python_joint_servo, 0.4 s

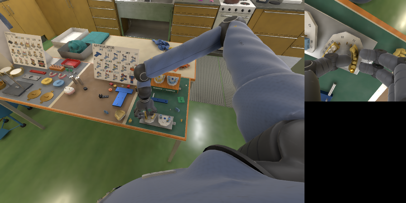R joints 88 37 -113 122 -69 -14 92, 568 -140 41, -1 2 -100, 17 99 2, 14, tips 0 -19 159, 15 17 160, -15 18 161. Torso joints 797. Base. Head -20 52. Camera 128 -32 785, 58 -21 -79, -34 -94 0
arm.servo_j([1.531, 0.643, -1.971, 2.131, -1.203, -0.243, 1.612])
arm.gripper.move(0.014)
arm.move_thumb(0.000, -0.019, 0.159)
arm.move_index(0.015, 0.017, 0.160)
arm.move_middle(-0.015, 0.018, 0.161)
torso.move(0.797)
base.move(0.000, 0.000, 0.000)
head.move(-0.349, 0.907)

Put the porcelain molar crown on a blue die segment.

arm.servo_j([1.561, 0.656, -1.951, 2.158, -1.229, -0.213, 1.629])
arm.gripper.move(0.017)
arm.move_thumb(0.000, -0.021, 0.158)
arm.move_index(0.015, 0.019, 0.160)
arm.move_middle(-0.015, 0.019, 0.160)
